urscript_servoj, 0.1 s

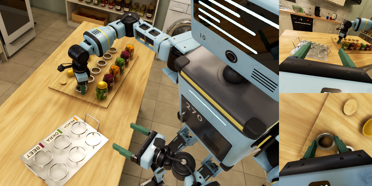R joints 106 87 -98 103 87 -77 -158, 393 -529 29, -1 0 -100, -11 -99 0, 59. L joints 97 34 -91 132 2 -35 73, 406 -83 203, 42 -89 -17, -91 -42 0, 92. Torso joints 437. Base. Camera 648 208 786, -48 -53 -70, -83 54 16
servoj([1.8576, 1.5190, -1.7020, 1.7933, 1.5117, -1.3376, -2.7530]) # right
rq_move(119) # right
servoj([1.6960, 0.5854, -1.5951, 2.3054, 0.0429, -0.6125, 1.2808]) # left
rq_move(42) # left
set_torso([0.437])
set_base([0.000, 0.000, 0.0000])

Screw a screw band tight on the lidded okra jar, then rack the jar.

servoj([1.8814, 1.5333, -1.6670, 1.8115, 1.5239, -1.3946, -2.7881]) # right
rq_move(141) # right
set_base([0.000, 0.000, -0.0001])
